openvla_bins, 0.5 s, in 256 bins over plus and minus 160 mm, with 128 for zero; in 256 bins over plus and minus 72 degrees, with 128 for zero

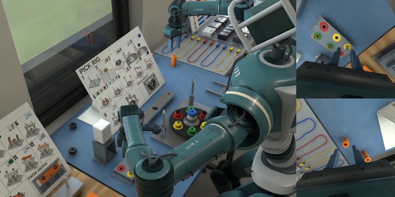R 132 -256 1693, 1 77 63, -75 42 -51, 40. L -54 211 1163, 1 77 63, -7 63 -77, 30. Base. Camera 1780, -1 -78 -63

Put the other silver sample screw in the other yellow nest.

128 128 128 128 128 128 94 123 138 131 128 128 128 70 128 128 128
